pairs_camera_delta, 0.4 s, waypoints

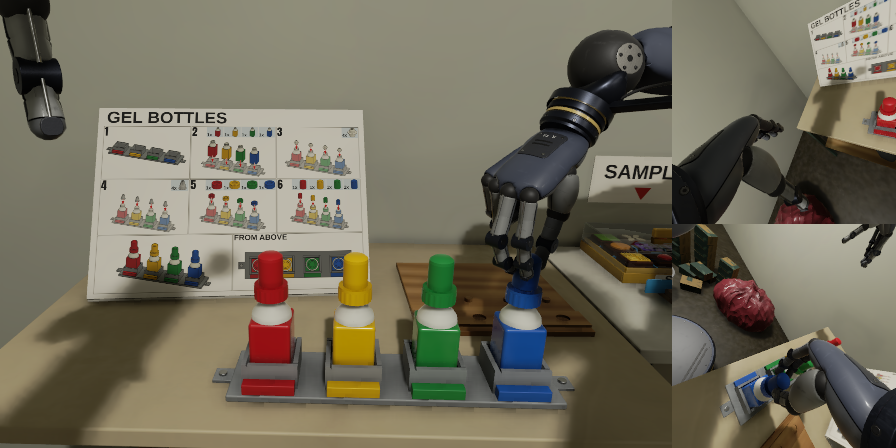R 201 39 542, -2 95 31, -84 15 -52, 18, tips 14 29 124, 24 62 125, 6 63 125, -10 43 56, -22 42 51. L -180 -64 278, -2 95 31, 75 22 -62, 96, tips 15 12 123, 21 -106 124, 4 -106 125, -13 -107 122, -28 -104 102. Base. Camera 351, 2 -95 -31

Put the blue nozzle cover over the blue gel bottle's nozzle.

R: position x=+0 y=+3 z=+1 grip=-15 thumb thumb_x=+1 thumb_y=+7 thumb_z=-1 index index_x=-2 index_y=-5 index_z=-1 middle middle_x=+0 middle_y=-2 middle_z=-1 ring ring_x=+0 ring_y=+0 ring_z=+0 little little_x=+1 little_y=-1 little_z=+1 | L: position x=+0 y=+0 z=+0 | base forward=+0 left=+0 turn_left=+0.0
